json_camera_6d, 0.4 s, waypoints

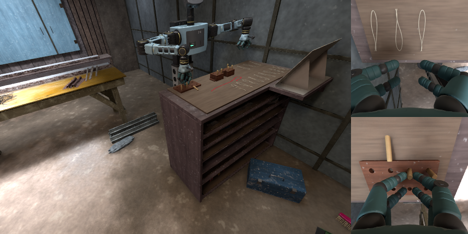R 71 -251 1161, 8 82 57, -83 37 -42, 9, tips 19 -12 131, 19 13 131, -19 13 131, -19 -13 131. L 606 -599 1436, 8 82 57, -83 37 -41, 34, tips 19 25 109, 19 -25 110, -19 -25 110, -19 25 110. Base. Camera 1403, -8 -82 -57
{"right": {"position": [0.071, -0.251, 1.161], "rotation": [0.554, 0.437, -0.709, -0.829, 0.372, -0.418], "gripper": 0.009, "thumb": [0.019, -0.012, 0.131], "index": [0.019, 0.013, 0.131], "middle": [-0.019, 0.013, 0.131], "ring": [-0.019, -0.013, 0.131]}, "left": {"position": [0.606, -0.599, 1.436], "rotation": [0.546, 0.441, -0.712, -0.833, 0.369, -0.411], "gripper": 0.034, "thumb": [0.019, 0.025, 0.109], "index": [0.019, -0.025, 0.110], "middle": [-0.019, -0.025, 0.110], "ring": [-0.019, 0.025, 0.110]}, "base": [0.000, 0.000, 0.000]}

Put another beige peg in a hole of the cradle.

{"right": {"position": [0.071, -0.251, 1.161], "rotation": [0.554, 0.437, -0.709, -0.829, 0.372, -0.418], "gripper": 0.010, "thumb": [0.019, -0.013, 0.131], "index": [0.019, 0.013, 0.131], "middle": [-0.019, 0.006, 0.131], "ring": [-0.019, -0.006, 0.131]}, "left": {"position": [0.606, -0.599, 1.436], "rotation": [0.546, 0.441, -0.712, -0.834, 0.368, -0.411], "gripper": 0.034, "thumb": [0.019, 0.025, 0.110], "index": [0.019, -0.025, 0.110], "middle": [-0.019, -0.025, 0.110], "ring": [-0.019, 0.025, 0.110]}, "base": [0.000, 0.000, 0.000]}
